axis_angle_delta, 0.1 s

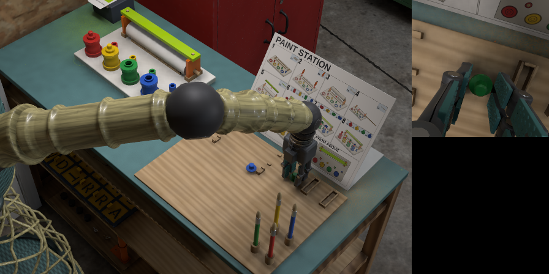R 774 -576 38, 0 0 -100, 7 -100 0, 32. Base. Camera -153 -1259 1407, 44 51 -73, 76 -65 0

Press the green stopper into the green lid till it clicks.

position: 0.0 0.0 0.0; rotation: -0.67 0.75 0.00 0.5; gripper: 0.0
base: 0.0 0.0 0.0
